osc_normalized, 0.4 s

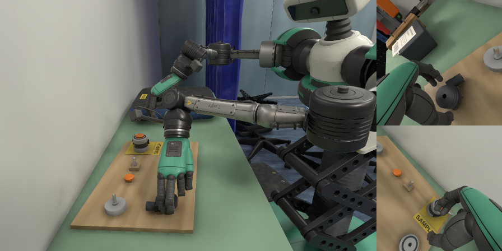R 627 -89 137, 0 0 -100, 100 1 0, 41, tips 15 19 124, 23 75 126, 6 74 125, -10 40 66, -21 39 60. L 657 187 43, 0 -1 -100, -28 -96 1, 60, tips 15 -10 124, 24 -85 126, 6 -84 125, -10 -40 66, -22 -39 60. Camera 707 638 412, -20 -90 -39, -98 22 -2

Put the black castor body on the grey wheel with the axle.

[0.000, 0.000, 0.000, 0.000, 0.000, 0.000, 0.14, 0.000, 0.000, 0.000, 0.000, 0.000, 0.000, 0.000, 0.000, 0.000, 0.000, 0.000, 0.000, 0.000, 0.000, 0.000, -0.002, -0.002, -0.046, 0.000, 0.000, 0.000, 0.02, 0.000, -0.027, 0.000, 0.000, 0.039, 0.000, 0.001, 0.040, 0.000, 0.000, 0.000, 0.000, 0.000, 0.000, 0.000]
